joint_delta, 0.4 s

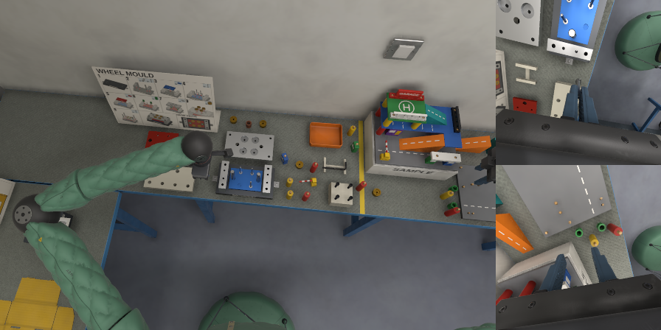R joints 96 85 -82 87 90 -104 -72, 644 -800 172, 0 0 -100, -96 28 0, 44. L joints 98 45 -83 117 -79 99 -23, 658 135 179, -1 0 -100, -99 10 1, 5. Torso joints 498. Base. Camera 280 -7 1248, 35 0 -94, 0 -100 0

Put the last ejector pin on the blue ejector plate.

R501500500501500499501500 L504410490479499482567495 B500500500
